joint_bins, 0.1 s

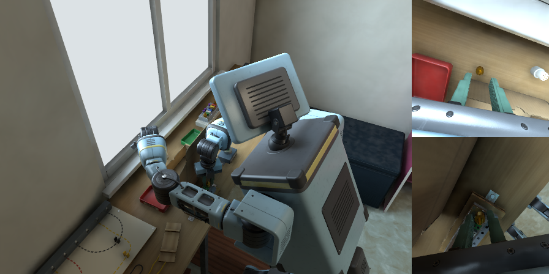R joints 110 13 -88 107 80 -93 133, 408 12 840, 1 -1 -100, -64 -77 0, 25. L joints 116 8 -88 50 86 -89 54, 649 84 850, -1 0 -100, 20 -98 0, 34. Torso joints 365. Base. Camera -113 770 1941, 43 -61 -67, -82 -57 -1

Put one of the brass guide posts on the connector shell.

128 128 128 128 128 128 128 57 128 128 128 128 128 128 128 78 128 128 128 128
